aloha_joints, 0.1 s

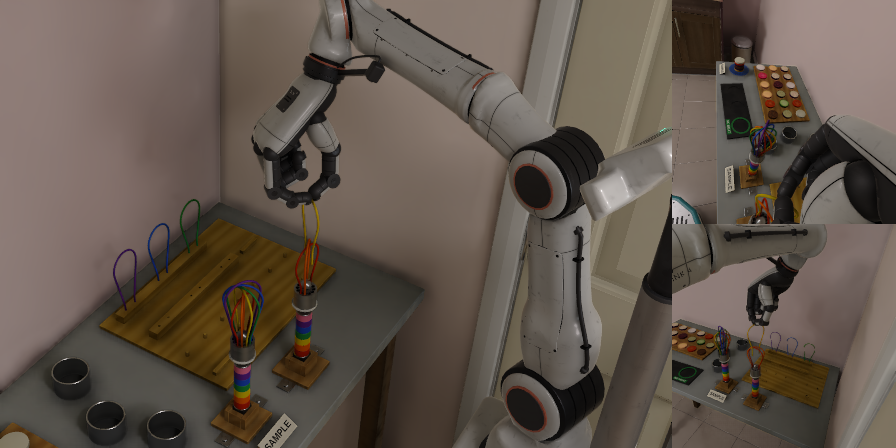R joints 18 6 83 -11 117 -104, 497 -30 361, -32 -1 -95, 56 80 -20, 0, tips 24 56 154, 27 73 156, 9 62 97, -14 58 86, -30 57 78. Torso joints 510. Base. Camera -148 1135 1395, 36 -69 -63, -86 -50 6
[0.307, 0.098, 1.445, -0.188, 2.041, -1.813, 0.00, 0.024, 0.056, 0.154, 0.027, 0.073, 0.156, 0.009, 0.062, 0.097, -0.014, 0.058, 0.086, -0.030, 0.057, 0.078, 0.510, 0.000, 0.000, 0.000]

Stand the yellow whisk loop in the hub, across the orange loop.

[0.307, 0.082, 1.542, -0.126, 1.921, -1.788, 0.00, 0.024, 0.059, 0.154, 0.027, 0.072, 0.156, 0.009, 0.062, 0.097, -0.014, 0.058, 0.086, -0.030, 0.057, 0.078, 0.510, 0.000, 0.000, 0.000]
